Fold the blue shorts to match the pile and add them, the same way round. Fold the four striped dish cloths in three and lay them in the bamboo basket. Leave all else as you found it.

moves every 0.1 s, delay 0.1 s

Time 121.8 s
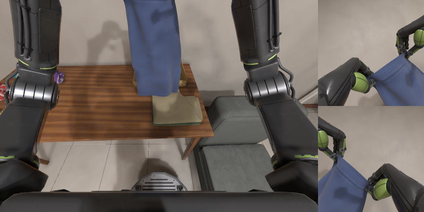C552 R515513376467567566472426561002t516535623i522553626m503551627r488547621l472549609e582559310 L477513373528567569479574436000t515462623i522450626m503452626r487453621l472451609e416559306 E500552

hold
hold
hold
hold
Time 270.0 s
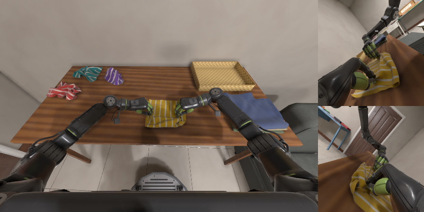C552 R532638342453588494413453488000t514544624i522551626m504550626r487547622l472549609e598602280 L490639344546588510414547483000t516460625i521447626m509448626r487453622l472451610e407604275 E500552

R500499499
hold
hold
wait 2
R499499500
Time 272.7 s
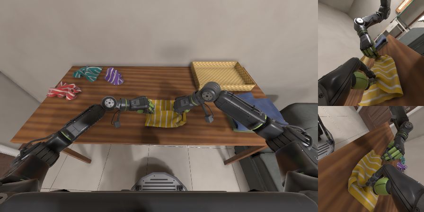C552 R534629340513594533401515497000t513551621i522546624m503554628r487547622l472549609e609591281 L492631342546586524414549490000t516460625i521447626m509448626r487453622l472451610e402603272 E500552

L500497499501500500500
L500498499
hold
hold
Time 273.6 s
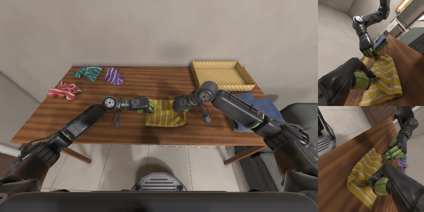C552 R534629342517592534402519499000t513551621i522546624m503554628r487547622l472549609e607591283 L492631343546586523414549489000t516460625i521447626m509448626r487453622l472451610e403603273 E500552

R499507510498500500500 L500508507496500500500
R499507509497500501500 L499508506495500501500
R499508508496500501500 L499508506494500501500
R499509507495499502500 L498508506494500502500
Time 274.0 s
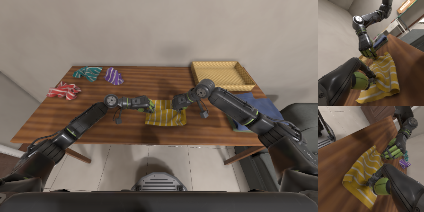C552 R534633347517594530402519498000t513551621i522546624m503554628r487547622l472549609e604591286 L492635345546587517413548486000t516460625i521447626m509448626r487453622l472451610e406603276 E500552

R499510505494499502500 L498508505495500502500
R500508503495500501500 L499506503496500502500
R499505501497500501500 L500503502
L500501501499500501500
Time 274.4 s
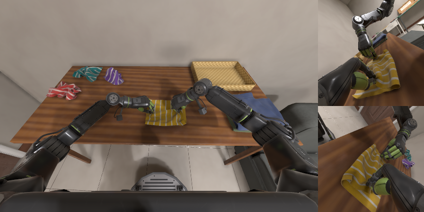C552 R533637349515596523401516496000t513551621i522546624m503554628r487547622l472549609e601592287 L492639347544590509412545483000t516460625i521447626m509448626r487453622l472451610e409603279 E500552

R500500499
hold
hold
hold
R501501499498500501500 L500500499499500502500
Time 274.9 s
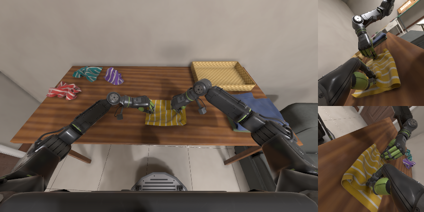C552 R533638349514597522401515495000t513551621i522546624m503554628r487547622l472549609e600593288 L491639348543590509412544482000t516460625i521447626m509448626r487453622l472451610e409603279 E500552

R501504498496500503500 L500501499499499505500
R501505497495499504500 L500502500499499507500
R502505497495499503500 L500501500499500507500
R501503498497500502500t508532478 L500500500
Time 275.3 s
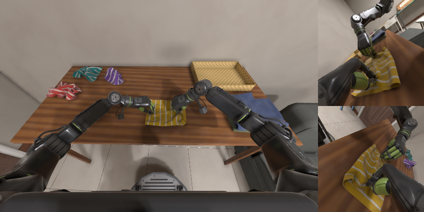C552 R533639348511598517401512494000t513551621i522546624m503554628r487547622l472549609e600593287 L491640348537593508409538481000t516460625i521447626m509448626r487453622l472451610e409601281 E500552

hold
hold
hold
Rt507528482i497482490m502484491r500502500l500502500 Lt505458475i497526487m496511493r500498500l500499500
Rt504507495i499497497m501497495r499511501l499507501 L500499499t502479489i499510495m496501497r499489501l499493500
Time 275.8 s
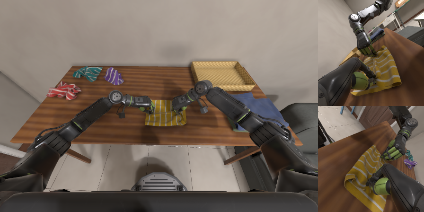C552 R533641348509599514401510494000t513551621i522546624m503554628r487547622l472549609e599594287 L491641348534594507408535481000t516460625i521447626m509448626r487453622l472451610e409601282 E500552

Rt503482503i501516502m501511498r500516501l499517501 Lt500506498i500491499m498488499r499484500l499482500
Rt503472505i500522502m502513499r499520501l500519500 Lt499517500i499485499m500484500r500484500l500480500
Rt503468505m502514498r501512499l501513499 Lt499519501i499483499m500484501r501491499l501487500
Rt502482502i499511500m502508499r501507499l501507499 Lt499512501i500490500m500493500r501492499l501494499
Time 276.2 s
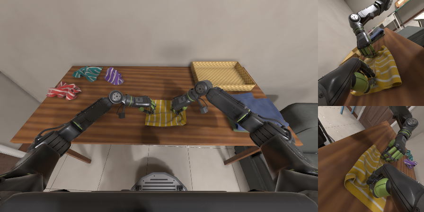C552 R533641348509599515401510494007t514539623i522558625m502563626r487563623l471565610e599594287 L491641348534594507408535481012t515465623i521439625m504437625r487438622l471434610e409601282 E500552

Rt500496500m501502500 Lt500503500i500498500
Lm500501500
Rm500499500
Rt500501500
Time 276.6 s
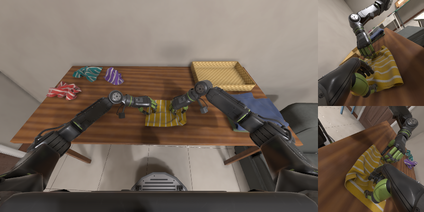C552 R533641348509599515401510494031t515524624i521569625m504570625r488570622l472572609e599594287 L491641348534594507408535481030t515476624i521431625m504430625r488430621l472428609e409601282 E500552

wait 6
R501492500499501501500 L500492500500499501500
R502484500498503502500 L499484500500498502500
R503479502498507503500 L499478501499496503500
R504478503497511504500 L499477502499493504500e492485507
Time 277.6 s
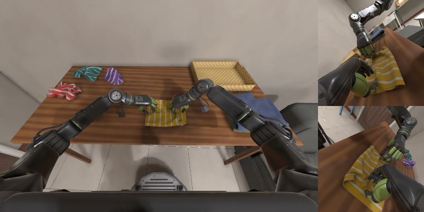C552 R534638348508599513400508496031t515524624i521569625m504570625r488570622l472572609e600593287 L491638348533594507408533480030t515476624i521431625m504430625r488430621l472428609e408599282 E500552

R505483505497515503500 L499482505499490504500e492486506
R506490507498517502500 L499489507498487504500
R505494507499518502500e507497497 L500494508497486503500
R506494508499519502500 L499494509498485503500
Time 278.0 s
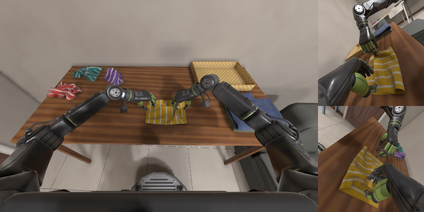C552 R536631350505600508401504516031t515524624i521569625m504570625r488570622l472572609e603591287 L490631351526596509410527466030t515476624i521431625m504430625r488430621l472428609e405594285 E500552

R506495509498519502500 L499495509498485504500
R506497510498518502500 L500496510498485504500
R506497511499518502500 L501497510498486504500
R505497510499518502500 L501497511498485504500
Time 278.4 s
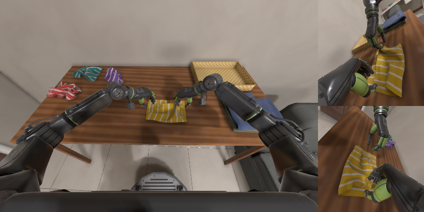C552 R538629354503600504409502542031t515524625i521569625m504570625r488570622l472572609e605591286 L490629355519598511419521446030t515476624i521431625m504430625r488430621l472428609e406592287 E500552

R504498509498518502500 L500497511498485503500
R503498509498518501500 L501497510498485503500
R502499508499518501500 L501498509498486503500
R501499508500519501500 L501499508498486503500
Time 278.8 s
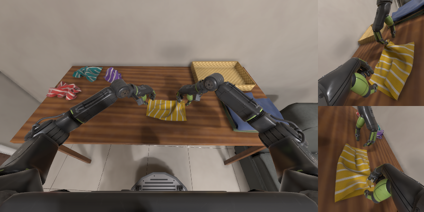C552 R540629359501600500424501565031t515524624i521569625m504570625r488570622l472572609e604591285 L490628360511599511432516428030t515476624i521431625m504430625r488430621l472428609e410593289 E500552

R501501507501519500500 L501501508497486503500
R501501507501518500500 L502502508497486502500
R501503507500518500500 L501503508497486502500
R500504506500519500500 L501505507496486502500
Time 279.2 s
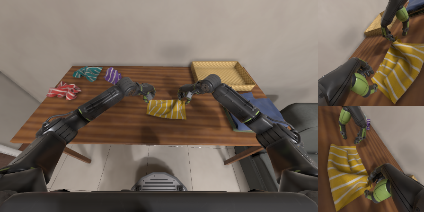C552 R541629363500600500445500584031t515524624i521569625m504570625r488570622l472572609e603593285 L490629364506599508448510415030t515476624i521431625m504430625r488430621l472428609e416594292 E500552

R500506506501519499500 L501506507496486502500
R501506506501518499500 L501506507497486502500
R501507505500517500500 L501506507497486502500
R500507505500517500500 L501506506497487502500
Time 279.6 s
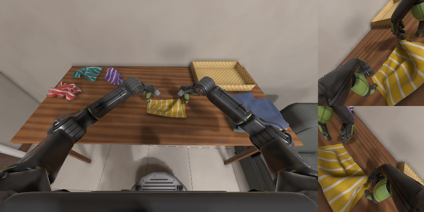C552 R541632366500600501470499595031t515524624i521569625m504570625r488570622l472572609e599596285 L491632368502600503467504406030t515476624i521431625m504430625r488430621l472428609e423596294 E500552

R500505503500513499500 L501505504498490501500
R500503502501508499500 L500503502499494501500
L500501501
R499499499500501500500
